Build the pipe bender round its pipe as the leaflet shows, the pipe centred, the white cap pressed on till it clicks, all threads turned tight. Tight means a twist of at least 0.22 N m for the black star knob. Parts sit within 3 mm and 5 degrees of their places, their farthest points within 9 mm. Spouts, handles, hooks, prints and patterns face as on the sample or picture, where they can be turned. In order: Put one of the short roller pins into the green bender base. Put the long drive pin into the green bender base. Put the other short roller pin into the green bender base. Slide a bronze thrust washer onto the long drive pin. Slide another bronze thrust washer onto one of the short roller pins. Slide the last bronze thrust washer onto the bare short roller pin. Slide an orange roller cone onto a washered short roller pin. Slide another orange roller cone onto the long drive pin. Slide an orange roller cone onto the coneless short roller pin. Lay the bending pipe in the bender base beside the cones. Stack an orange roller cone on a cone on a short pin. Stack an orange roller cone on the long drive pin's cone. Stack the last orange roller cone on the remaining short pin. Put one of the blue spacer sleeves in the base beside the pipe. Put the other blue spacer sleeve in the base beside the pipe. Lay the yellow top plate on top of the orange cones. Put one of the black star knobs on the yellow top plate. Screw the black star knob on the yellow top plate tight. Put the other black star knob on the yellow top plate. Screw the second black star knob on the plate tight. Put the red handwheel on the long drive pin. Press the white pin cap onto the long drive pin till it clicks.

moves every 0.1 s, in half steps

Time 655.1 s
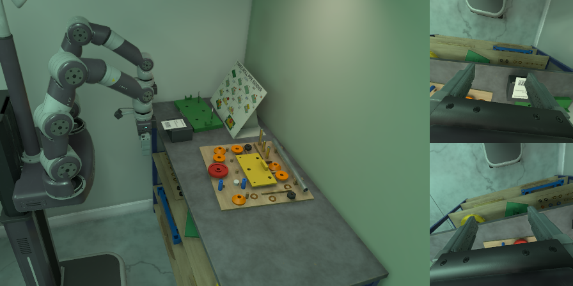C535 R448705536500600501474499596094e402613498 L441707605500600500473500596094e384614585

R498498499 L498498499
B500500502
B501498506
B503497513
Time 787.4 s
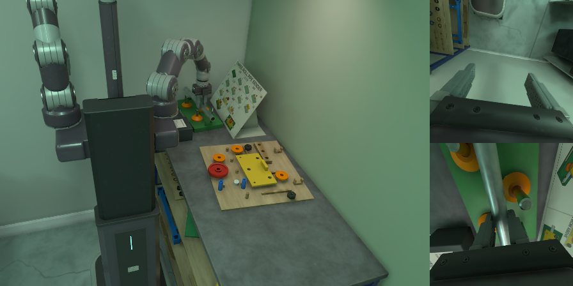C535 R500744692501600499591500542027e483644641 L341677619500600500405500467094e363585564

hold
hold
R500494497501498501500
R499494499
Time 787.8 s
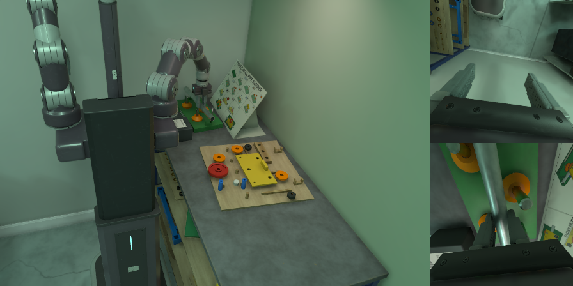C535 R500744692501600499591500542027e483644640 L341677619500600500405500467094e363585564

hold
R499496499504502501500
R499502499506502503500
R499506499506500503500
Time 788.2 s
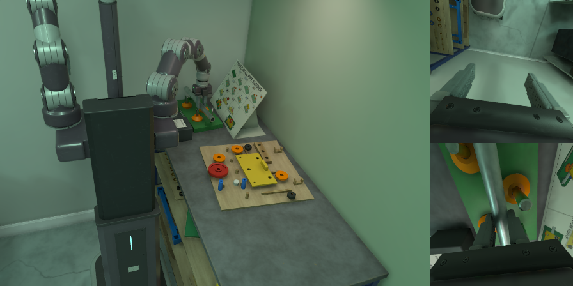C535 R500745692499600501591500542027e484644640 L341677619500600500405500467094e363585564

R499508499
R499514499503500500500
R497522497
R497524497
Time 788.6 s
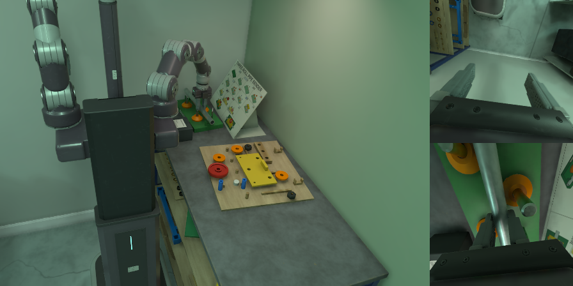C535 R500749692499600502591500542027e484648641 L341677619500600500405500467094e363585564

R499518499
R499508499
hold
hold
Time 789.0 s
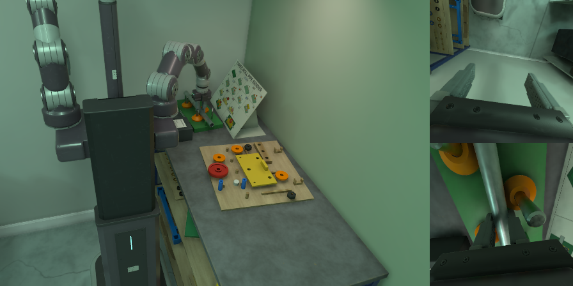C535 R499753692499600502591500542027e484650641 L341677619500600500405500467094e363585564

hold
R500490497
R500488494
R500492494
R500498494
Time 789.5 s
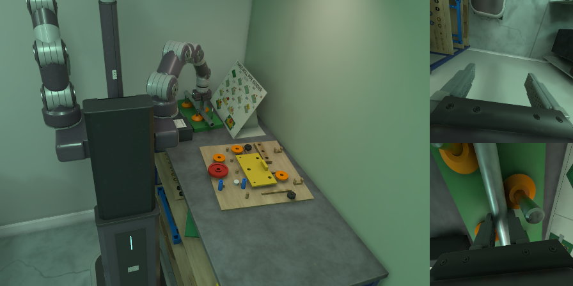C535 R500752692499600502591500542027e484650641 L341677619500600500405500467094e363585564

hold
hold
hold
R500498497500500500510
hold
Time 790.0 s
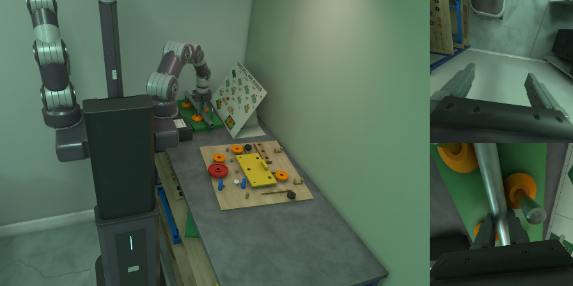C535 R500753692499600502591500542032e484650641 L341677619500600500405500467094e363585564

hold
R497498497
R497482497
R497454497
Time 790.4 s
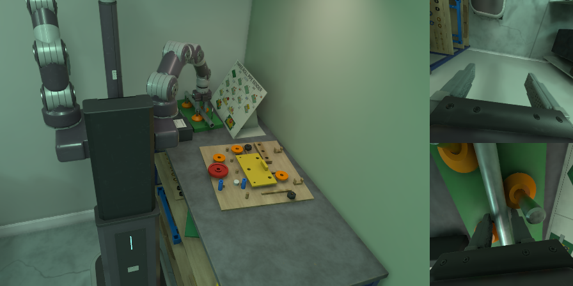C535 R500752692499600502591500542037e484649641 L341677619500600500405500467094e363585564

R501430493500500500530
R507418487500498500500
R524426470499494499500
R542444446499488499500
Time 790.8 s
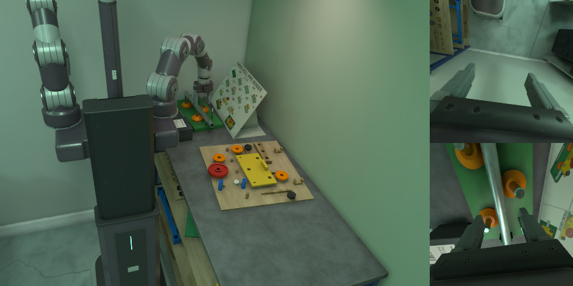C535 R502737689500600502590499543067e484637637 L341677619500600500405500467094e363585564

R559464427499484499500
R569478417500484497500
R574488410500484497500
R575496408500484497500
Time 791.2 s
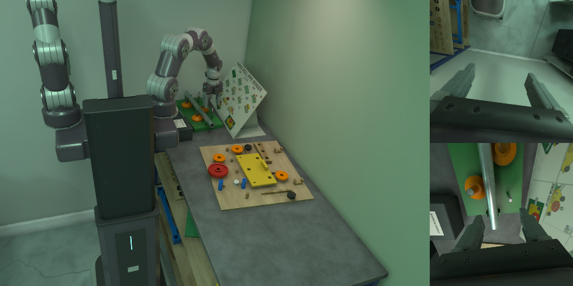C535 R516732674501600503585497553067e491628627 L341677619500600500405500467094e363585564

R574502410499484499500
R574506407499486499500
R574508407499486496500e538500451 Le500498500
R574508407499488496500
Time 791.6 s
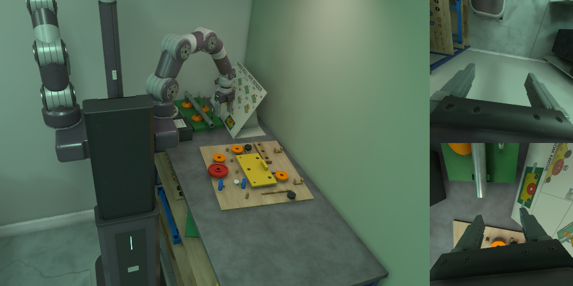C535 R529733658502600503579497561067e499626618 L341677619500600500405500467094e363585564

R572506408499488496500
R574506407499488496500
R575506408497488497500
R574508407497490497500
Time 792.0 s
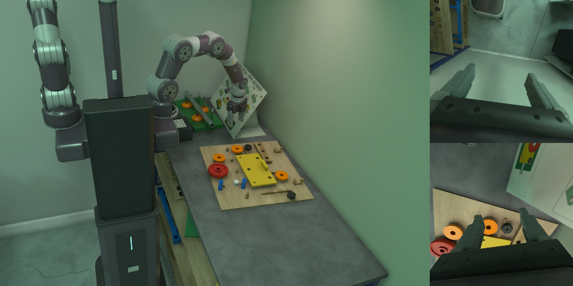C535 R547735637504600503573495569067e508627608 L341677619500600500405500467094e363585564

R574508407497488497500
R572508405497488497500
R572506405496488496500
R571506407496486496500
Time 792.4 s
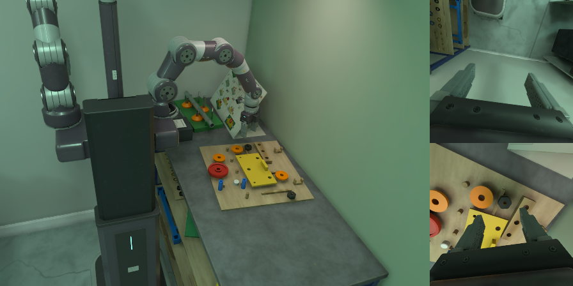C535 R560737621505600502567495574067e516629598 L341677619500600500405500467094e363585564

R571506407496486496500
R571508407497486497500
R572510405497484497500
R572510405496484496500
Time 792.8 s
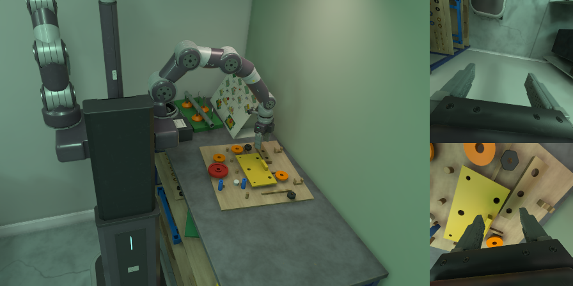C535 R577739600507600501558496581067e524634588 L341677619500600500405500467094e363585564

R568514407494482497500
R568518407494482497500
R565528410494482497500
R564536414494482497500
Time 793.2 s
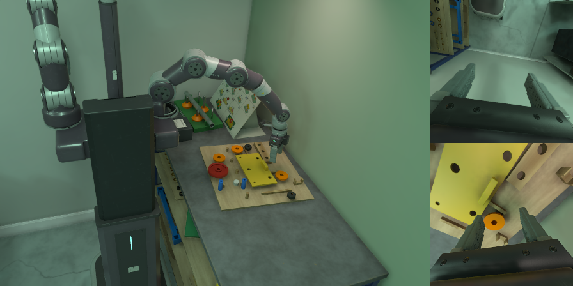C535 R592743581508600498547498588067e532644578 L341677619500600500405500467094e363585564

R551544429494484497500
R533546451496490499500
R517536472497494497500
R506518489
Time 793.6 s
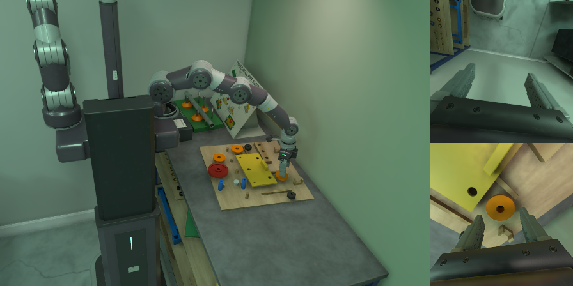C535 R600751570509600496539500592067e536657572 L341677619500600500405500467094e363585564

hold
hold
hold
hold
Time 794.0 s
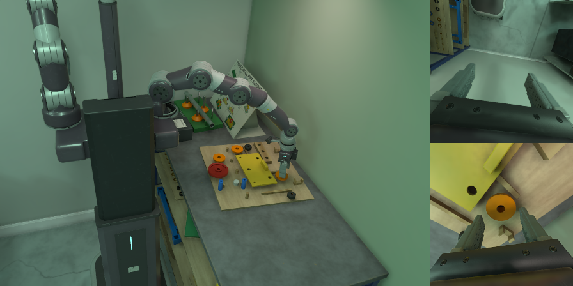C535 R600752570510599496539500592067e536658572 L341677619500600500405500467094e363585564

hold
hold
R499498501
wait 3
R497512500
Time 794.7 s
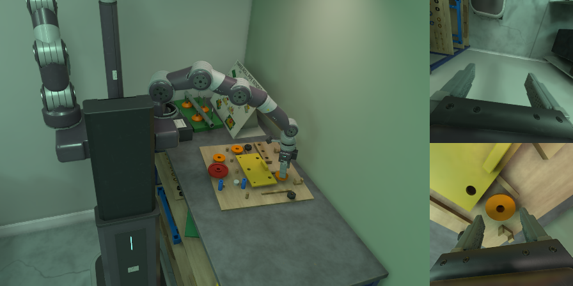C535 R600752570510599496539500592067e536658572 L341677619500600500405500467094e363585564

R499524499
R499528499
R499524499
R497520500
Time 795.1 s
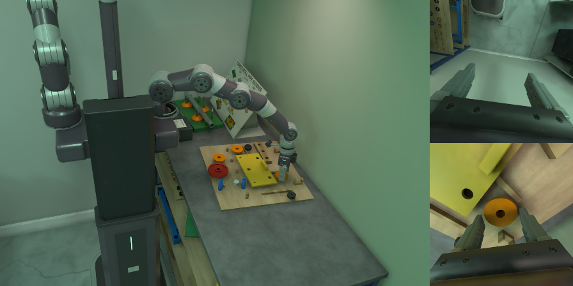C535 R600757570510599496539500592067e537663572 L341677619500600500405500467094e363585564

R497510500
R497502500
hold
hold
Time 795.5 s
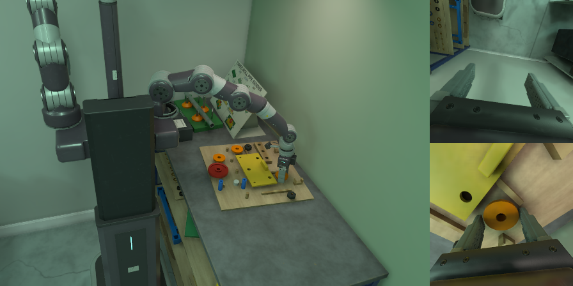C535 R600759570510599496539500592067e537665572 L341677619500600500405500467094e363585564

R499498501500500500460
R499498501501500501460
R499498501500500500490
R499498499500500500490
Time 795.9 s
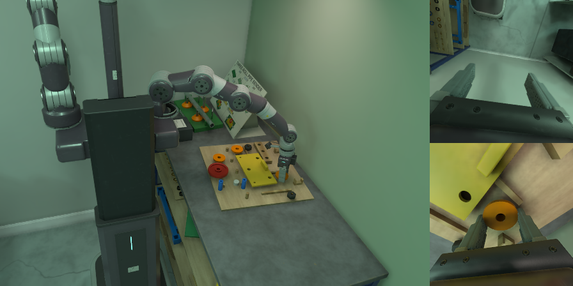C535 R600759570509599496539500592058e537665572 L341677619500600500405500467094e363585564

R497498500500500500490
hold
R497486500
R497462500
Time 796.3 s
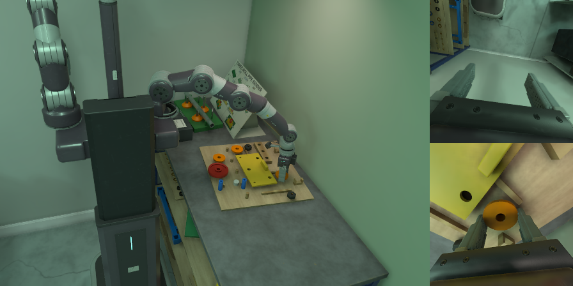C535 R600758570509599496539500592058e537664572 L341677619500600500405500467094e363585564

R490442510
R475438528500498500500
R459442549501494501500e475434528
R445448569501492501500e467430535 Le501498501
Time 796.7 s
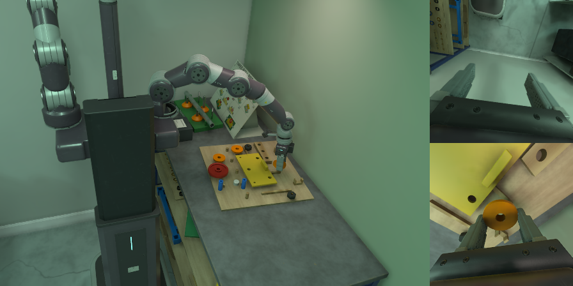C535 R595746577510599497537499593058e534651575 L341677619500600500406500467094e363585564

R435460582501490501500
R426470588503488503500
R426476590503486503500
R425480592503486503500
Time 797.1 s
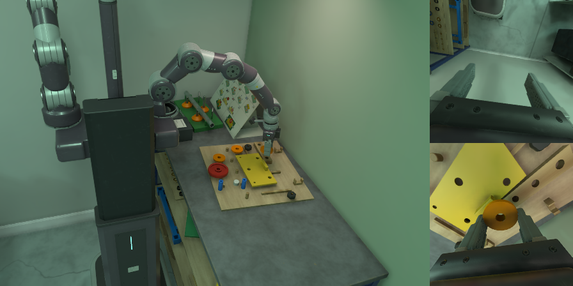C535 R580740595510600499528499596058e526638584 L341677619500600500405500467094e363585564

R424484590503484503500
R424486590503484503500
R426488590501482501500
R424488590500482503500
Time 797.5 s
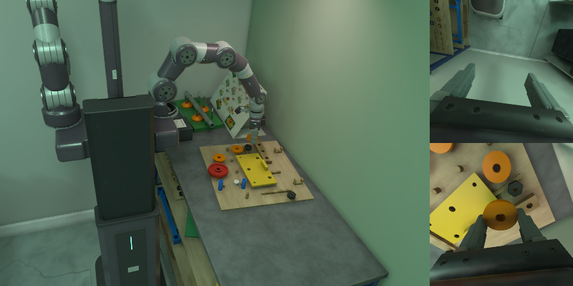C535 R565738613509600500517498599058e518630594 L341677619500600500405500467094e363585564

R424488590500480503500
R424486590503480503500
R425486589503478503500
R425488589501478501500
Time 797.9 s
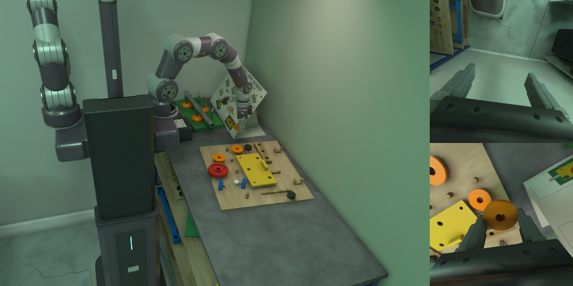C535 R552736629508600502504498600058e510626604 L341677619500600500405500467094e363585564

R424488590501478501500
R425488589501478501500
R425486589501478501500
R424486588501478501500
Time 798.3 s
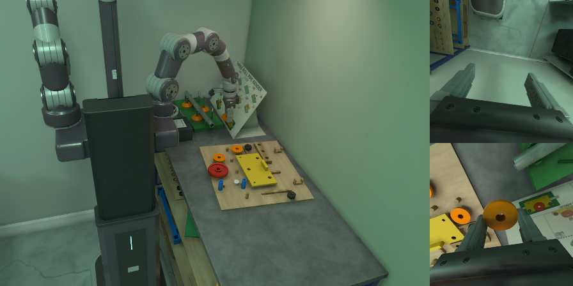C535 R536734648507600503489498599058e501624614 L341677619500600500405500467094e363585564

R424486588501480501500
R424488588501480501500
R424486590500480500500
R426488588500482500500
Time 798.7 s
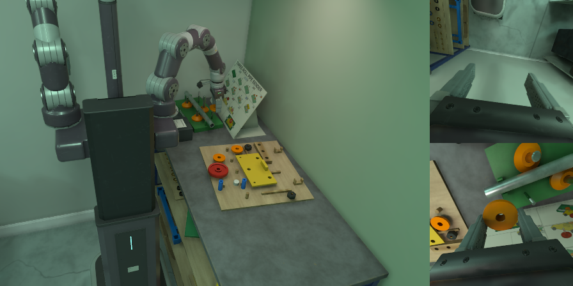C535 R519731669507600503473499596058e492625623 L341677619500600500405500467094e363585564

R426486590500482500500
R425488589501484501500e459524541 Le499500501
R425488589500486500500
R426488588501488499500
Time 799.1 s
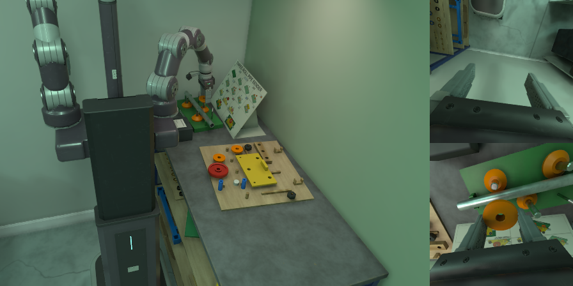C535 R504729687507600503463500593058e483629632 L341677619500600500405500467094e363585564

R428490589501488499500
R426496590501490499500
R428506589501492499500e463546557 Le499502501
R431516586501492499500e465550561 Le500502500
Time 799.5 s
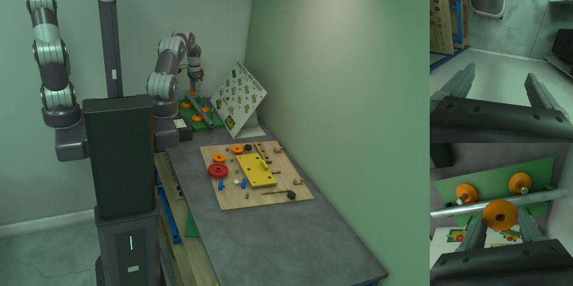C535 R489729705508600503457501590058e475637643 L341677619500600500405500467094e363585564

R443528571e467556549
R462536547e479554535 Le499500504
R477532525503498500500
hold
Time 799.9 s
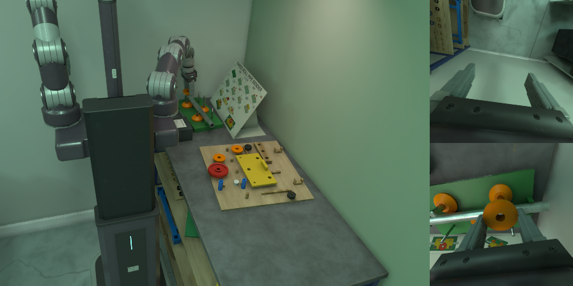C535 R482736715508600504455501589058e471648651 L341677619500600500405500467094e363585564

R497502500
hold
hold
hold
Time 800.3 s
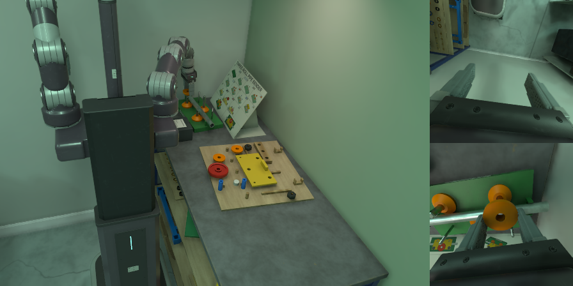C535 R482736715508600504455500589058e470648651 L341677619500600500405500467094e363585564

hold
R499496496
hold
hold
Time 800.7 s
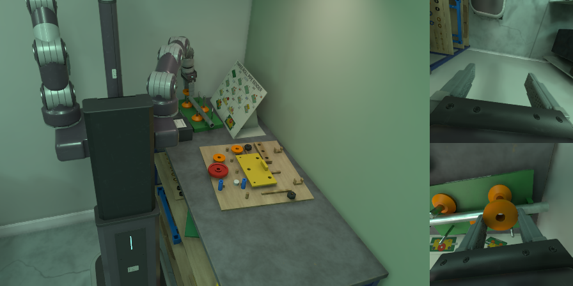C535 R481736715508600504455500589058e470648651 L341677619500600500405500467094e363585564

hold
hold
R497504494501500499500
R496510493504500499500
R497514494
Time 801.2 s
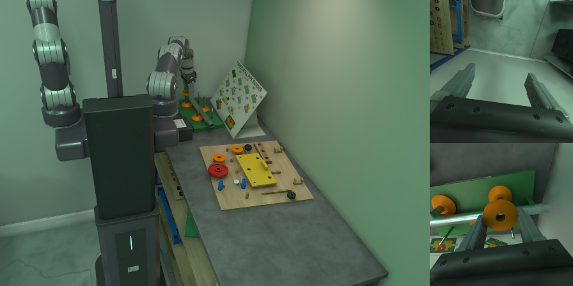C535 R481737714509599505455499589058e470647651 L341677619500600500405500467094e363585564

R499512496501500499500
R500516497
R500522497
R500532497
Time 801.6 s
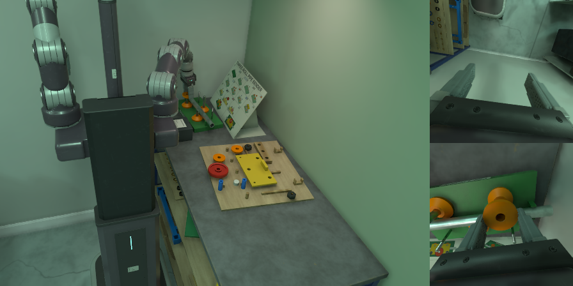C535 R481741714509599506455499589058e470650651 L341677619500600500405500467094e363585564

R499540496
R497532497
R499518499
hold
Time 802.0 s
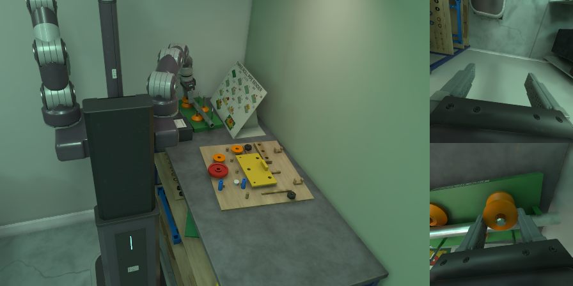C535 R481748714510599506455499589058e470656651 L341677619500600500405500467094e363585564

R500498497
hold
hold
hold
hold
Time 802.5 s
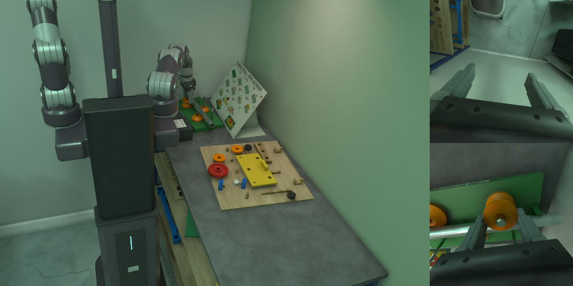C535 R481748714510599506455499589058e470656651 L341677619500600500405500467094e363585564

R499498496500500500510
hold
hold
hold
R499482499
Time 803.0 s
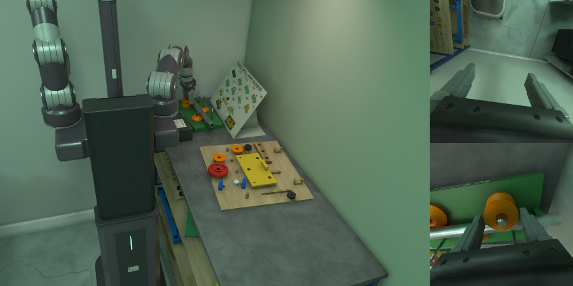C535 R481748714509599506455499589068e470656651 L341677619500600500405500467094e363585564

R499456499
R503442486500496500503
R511448460499492501500
R521462434499486501500
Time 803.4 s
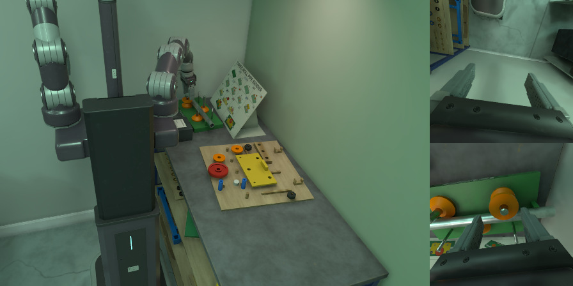C535 R482739711509599506452499588071e471645649 L341677619500600500405500467094e363585564

R528478410499480501500
R534492395497478503500
R534500390497478503500
R534504393497480503500
